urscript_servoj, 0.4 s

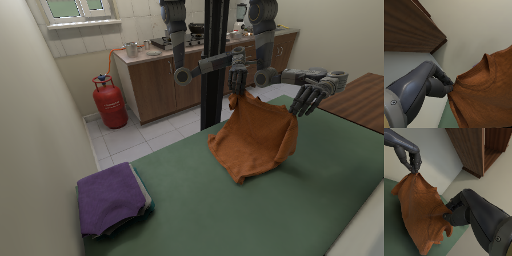R joints -35 24 -58 94 -58 -105 78, 360 118 1005, 62 -5 -79, 78 -7 62, 0, tips 15 40 124, 22 52 126, 3 50 125, -13 47 122, -28 49 109. L joints 34 25 7 76 83 -92 -80, 529 279 1019, 48 -57 -67, -43 51 -75, 0, tips 14 -39 125, 20 -50 126, 4 -50 125, -13 -47 122, -28 -49 109. Torso joints 659. Base. Camera 1085 -16 1354, -79 -9 -61, -10 99 -2
servoj([-0.6120, 0.4104, -1.0135, 1.6328, -1.0103, -1.8292, 1.3535]) # right
rq_move(255) # right
set_thumb([0.015, 0.040, 0.124]) # right
set_index([0.022, 0.052, 0.126]) # right
set_middle([0.003, 0.050, 0.125]) # right
set_ring([-0.013, 0.047, 0.122]) # right
set_little([-0.028, 0.049, 0.109]) # right
servoj([0.6005, 0.4407, 0.1195, 1.3182, 1.4418, -1.6033, -1.3951]) # left
rq_move(255) # left
set_thumb([0.014, -0.039, 0.125]) # left
set_index([0.020, -0.050, 0.126]) # left
set_middle([0.004, -0.050, 0.125]) # left
set_ring([-0.013, -0.047, 0.122]) # left
set_little([-0.028, -0.049, 0.109]) # left
set_torso([0.659])
set_base([0.000, 0.000, 0.0000])

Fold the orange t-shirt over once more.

servoj([-0.6105, 0.4101, -1.0136, 1.6352, -1.0096, -1.8285, 1.3512]) # right
set_thumb([0.018, 0.063, 0.114]) # right
set_index([0.020, 0.038, 0.120]) # right
set_middle([0.004, 0.045, 0.122]) # right
set_ring([-0.013, 0.048, 0.122]) # right
set_little([-0.028, 0.050, 0.109]) # right
servoj([0.6019, 0.4446, 0.1175, 1.3166, 1.4359, -1.6055, -1.3893]) # left
set_thumb([0.018, -0.064, 0.114]) # left
set_index([0.019, -0.036, 0.119]) # left
set_middle([0.005, -0.044, 0.122]) # left
set_ring([-0.013, -0.048, 0.122]) # left
set_base([0.000, 0.000, 0.0001])
